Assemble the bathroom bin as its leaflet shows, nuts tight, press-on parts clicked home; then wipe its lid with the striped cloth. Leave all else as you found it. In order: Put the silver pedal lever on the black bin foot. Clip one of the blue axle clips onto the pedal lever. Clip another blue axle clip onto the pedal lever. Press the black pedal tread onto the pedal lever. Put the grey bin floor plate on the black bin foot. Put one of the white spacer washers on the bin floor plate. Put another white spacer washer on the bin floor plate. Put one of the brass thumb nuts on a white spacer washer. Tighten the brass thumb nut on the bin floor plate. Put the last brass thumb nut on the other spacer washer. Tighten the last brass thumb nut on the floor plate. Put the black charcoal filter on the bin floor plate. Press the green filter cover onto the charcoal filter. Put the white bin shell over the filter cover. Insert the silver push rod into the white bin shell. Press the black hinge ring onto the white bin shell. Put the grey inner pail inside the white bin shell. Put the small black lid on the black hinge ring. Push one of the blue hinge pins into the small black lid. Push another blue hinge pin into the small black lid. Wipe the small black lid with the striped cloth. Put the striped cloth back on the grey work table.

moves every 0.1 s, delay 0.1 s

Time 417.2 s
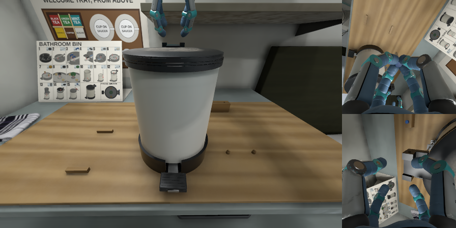C532 R501494342502589546428533439055t500466623i534500623m500534623r466500623e568452295 L431473313500598521406493533005t500509622i510500622m500490622r491500622e375431258 E500532

Lt499482488i472503478m498528478r528503478
Lt499482488i472503478m498528478r528503478
R501499499500501500500t500508500i492500500m500493500r507500500 Lt499482488i472503478m498528478r528503478
R504499498500503501500t500512500i488500500m500488500r512500500 Lt499482488i472503478m498528478r528503478
R508499498499507503500t500512500i488500500m500488500r512500500 Lt499482488i472503478m498528478r528503478
R513498498499512506500t500508500i489500500m500488500r512500500 Lt499482488i472503478m498528478r528503478
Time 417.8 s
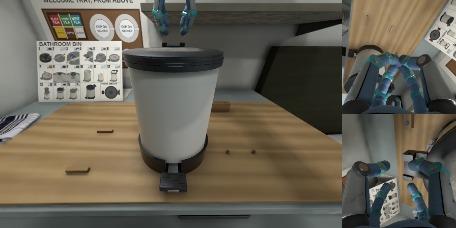C532 R503494342503589545424531443035t500477623i525500623m500525623r475500623e570452295 L431473313500598521406493533005t500509622i510500622m500490622r491500622e375431258 E500532

R516498497499515507500t500505500i494500500m500495500r505500500 Lt499482488i472503478m498528478r528503478
R518498497499516508500t500504500i495500500m500495500r505500500 Lt499482488i472503478m498528478r528503478
R519498497499517508500t500506498i492500497m500492497r508500497 Lt499482488i472503478m498528478r528503478
R519499497499517508500t500501500i498500500m500498500r502500500e518501498 Lt499482488i472503478m498528478r528503478
R519499497499517508500e519500497 Lt499482488i472503478m498528478r528503478
